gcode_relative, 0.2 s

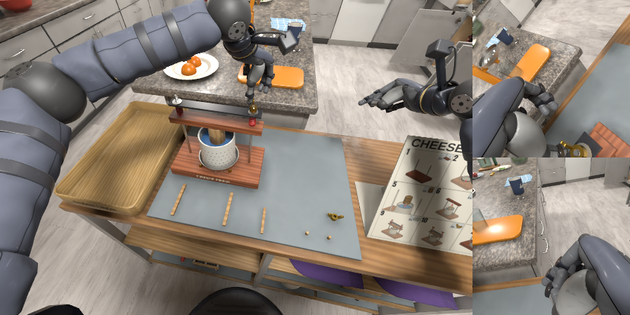R 598 -320 269, 36 59 -72, 85 -52 0, 0, tips 21 44 80, 17 47 124, 6 43 75, -10 40 66, -22 39 60. L 600 -37 291, 0 0 -100, -85 52 0, 48, tips 12 -13 124, 24 -75 125, 6 -76 125, -10 -40 66, -21 -39 59. Base. Head 2 51. Camera 126 3 598, 63 2 -77, 4 -100 0

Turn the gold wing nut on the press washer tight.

T2 G91 G1 X-6.2 Y-12.8 Z-0.3 A0.1 B0.2 C1.6 S40.9
T2 M100 (thumb) 0.7 -1.6 0.4
